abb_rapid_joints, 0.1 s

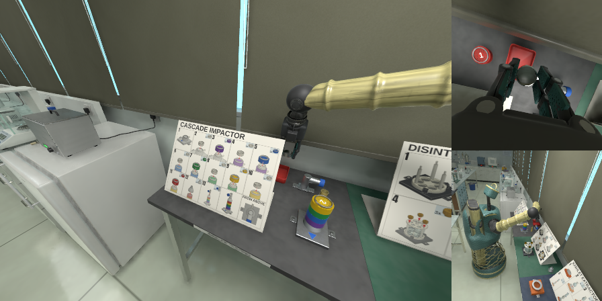R joints 141 38 51 110 -70 -72 78, 717 -174 150, 26 -8 -96, -33 -94 -1, 37. Torso joints 398. Base. Camera 140 12 471, 85 12 -51, 14 -99 0
MoveAbsJ [141.0,38.2,51.2,110.4,-70.4,-72.1,77.9], vmax, fine, tool0;
g_MoveTo 37.5;
Set_torso [398.0];
Set_base [0.0,0.0,0.0];

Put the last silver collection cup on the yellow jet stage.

MoveAbsJ [144.8,43.1,50.2,115.4,-70.6,-74.4,77.8], vmax, fine, tool0;
g_MoveTo 31.8;
Set_base [0.1,0.0,0.0];
